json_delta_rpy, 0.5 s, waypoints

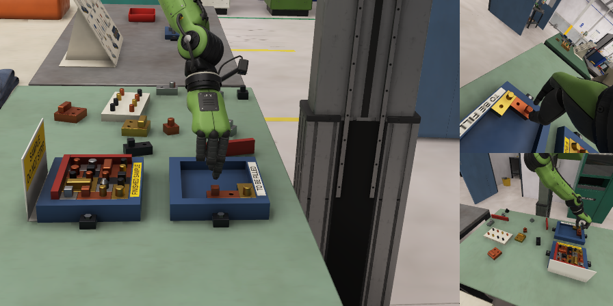R 238 -349 84, 0 -1 -100, 99 14 0, 8, tips 15 30 125, 15 63 126, 7 43 74, -10 40 66. Base. Camera 1280 -389 558, -92 6 -39, 5 100 4

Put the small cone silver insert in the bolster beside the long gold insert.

{"arm": {"position": {"x": -2.6, "y": -1.3, "z": -0.1}, "rotation": {"roll": 0.0, "pitch": -0.1, "yaw": 0.0}, "grip": 0.08, "thumb": {"thumb_x": 0.2, "thumb_y": 0.0, "thumb_z": 0.0}, "index": {"index_x": -0.1, "index_y": -0.3, "index_z": -0.1}, "middle": {"middle_x": -0.1, "middle_y": -0.6, "middle_z": -0.5}, "ring": {"ring_x": 0.0, "ring_y": 0.0, "ring_z": 0.1}}, "base": {"forward": -43.5, "left": 3.5, "turn_left": -9.4}}
